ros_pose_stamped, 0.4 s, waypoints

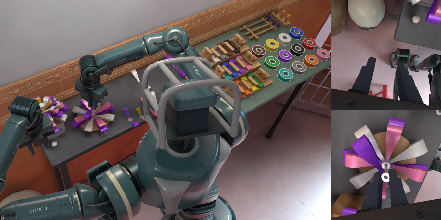R 450 49 874, 0 0 -100, -92 -40 0, 13. L 340 305 949, 1 0 -100, -5 -100 0, 35. Base. Camera -297 422 1943, 42 -44 -79, -61 -78 11
right_pose: {position: {x: 0.4498, y: 0.0488, z: 0.8735}, orientation: {x: 0.836, y: -0.549, z: 0.000, w: 0.001}}
right_gripper: {position: 0.0127}
left_pose: {position: {x: 0.3401, y: 0.3049, z: 0.9490}, orientation: {x: 1.000, y: -0.027, z: 0.003, w: 0.001}}
left_gripper: {position: 0.0347}
base: {forward: 0.0000, left: 0.0000, turn_left: 0.000}

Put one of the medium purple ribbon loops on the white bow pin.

right_pose: {position: {x: 0.4498, y: 0.0488, z: 0.8685}, orientation: {x: 0.836, y: -0.548, z: 0.000, w: 0.001}}
right_gripper: {position: 0.0117}
left_pose: {position: {x: 0.3401, y: 0.3049, z: 0.9489}, orientation: {x: 1.000, y: -0.028, z: 0.004, w: 0.001}}
base: {forward: -0.0001, left: 0.0000, turn_left: 0.000}
